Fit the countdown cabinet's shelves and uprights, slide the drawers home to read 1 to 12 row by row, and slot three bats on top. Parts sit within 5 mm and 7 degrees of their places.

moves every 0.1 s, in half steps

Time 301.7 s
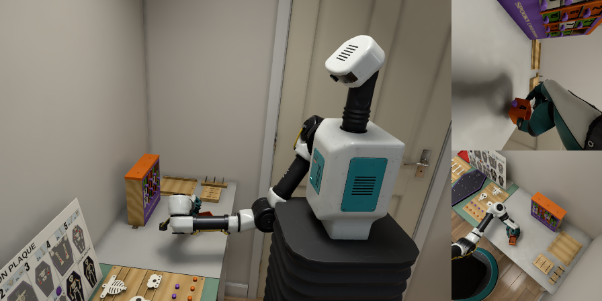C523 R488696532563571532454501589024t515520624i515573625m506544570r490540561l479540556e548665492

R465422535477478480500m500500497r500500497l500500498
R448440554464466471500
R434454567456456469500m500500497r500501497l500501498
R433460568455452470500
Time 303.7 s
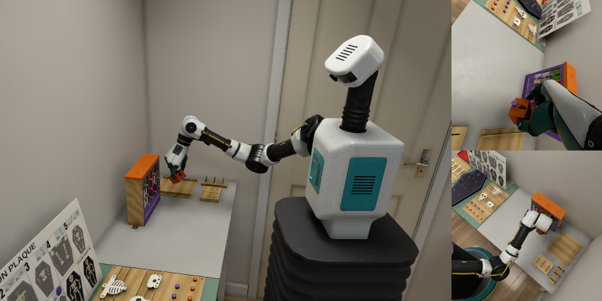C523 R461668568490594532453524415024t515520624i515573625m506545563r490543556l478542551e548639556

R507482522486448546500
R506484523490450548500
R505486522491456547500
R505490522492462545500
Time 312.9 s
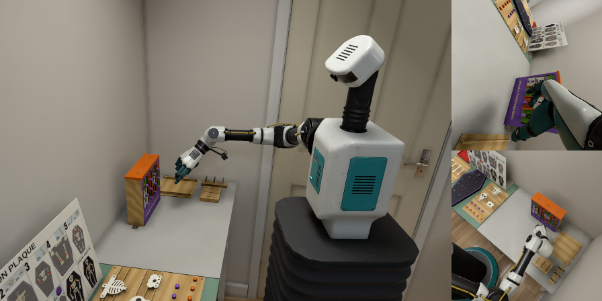C523 R465675574451586517461497408082t515493624i521602625m505577623r490540566l478539560e573623576

Rm502529502
hold
hold
B500499495
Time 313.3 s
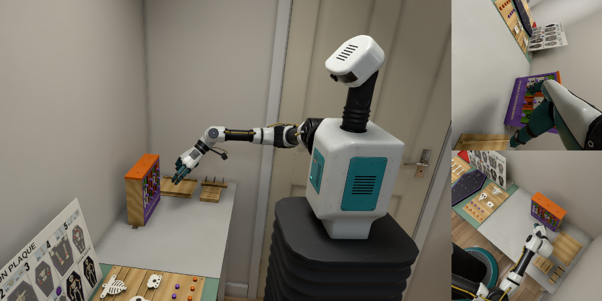C523 R465675574451586517461496408096t515488623i523606624m507606625r490540566l478539560e573623576

B500497482
B500494463
B500491447
B499489438
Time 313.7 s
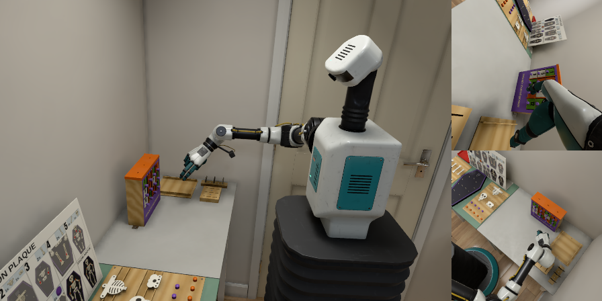C523 R476675587453586522453497412096t515488623i523606624m507606625r490540566l478539560e584623579

B499488437
R501496498 B500490446
B500493459
B500497479
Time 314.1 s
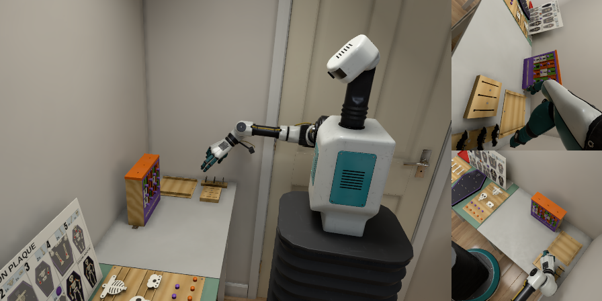C523 R498675608457586528440496420096t515488623i523606624m507606625r490540566l478539560e603623582

hold
hold
hold
hold
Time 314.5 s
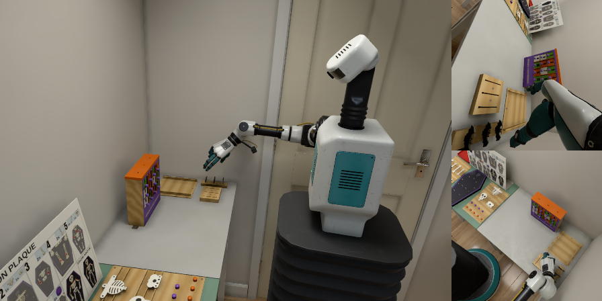C523 R499675608457586529439497421096t515488623i523606624m507606625r490540566l478539560e605623582

hold
hold
hold
hold
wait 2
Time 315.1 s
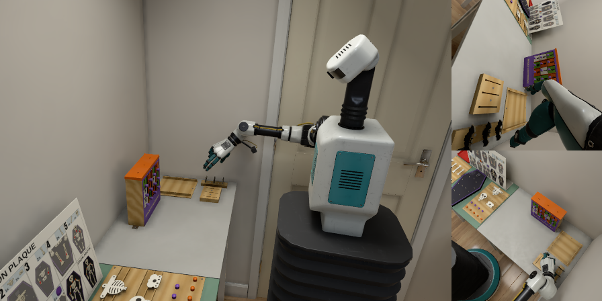C523 R499675608457586529439497421096t515488623i523606624m507606625r490540566l478539560e605623582

hold
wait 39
R503504502495512497500t500506501i500495501m500496500
R508512510491524492500t500516501i500486501m500487500
R513524516486540488500t500516501i501486501
